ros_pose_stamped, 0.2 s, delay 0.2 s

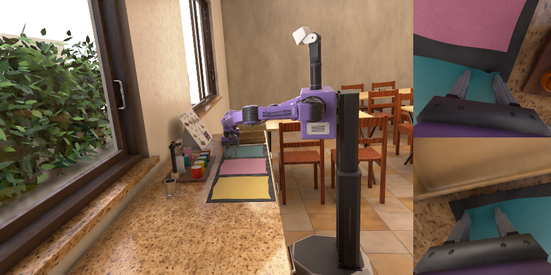R 588 -164 16, 0 0 -100, -99 -17 0, 53. L 556 40 16, 0 -1 -100, 98 17 0, 53. Base. Camera 77 1702 543, 34 -91 -23, -94 -33 -10
right_pose: {position: {x: 0.5885, y: -0.1643, z: 0.0164}, orientation: {x: 0.764, y: -0.645, z: 0.000, w: 0.000}}
right_gripper: {position: 0.0533}
left_pose: {position: {x: 0.5556, y: 0.0401, z: 0.0164}, orientation: {x: 0.643, y: 0.766, z: -0.002, w: 0.002}}
left_gripper: {position: 0.0529}
base: {forward: 0.0000, left: 0.0000, turn_left: 0.000}

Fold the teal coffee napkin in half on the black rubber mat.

right_pose: {position: {x: 0.5894, y: -0.1648, z: 0.0112}, orientation: {x: 0.764, y: -0.645, z: 0.000, w: 0.000}}
right_gripper: {position: 0.0484}
left_pose: {position: {x: 0.5566, y: 0.0396, z: 0.0122}, orientation: {x: 0.643, y: 0.766, z: -0.002, w: 0.002}}
left_gripper: {position: 0.0479}
